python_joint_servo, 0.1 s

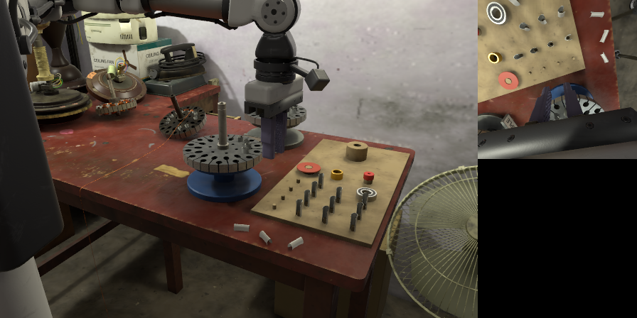R joints -33 98 93 119 84 83 23, 619 -190 97, 0 0 -100, -95 32 0, 22. Torso joints 591. Base. Camera 9 -319 354, 87 28 -41, 30 -95 -1
arm.servo_j([-0.576, 1.711, 1.631, 2.082, 1.473, 1.449, 0.396])
arm.gripper.move(0.022)
torso.move(0.591)
base.move(0.000, 0.000, 0.000)

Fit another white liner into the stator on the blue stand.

arm.servo_j([-0.480, 1.694, 1.673, 2.127, 1.515, 1.417, 0.198])
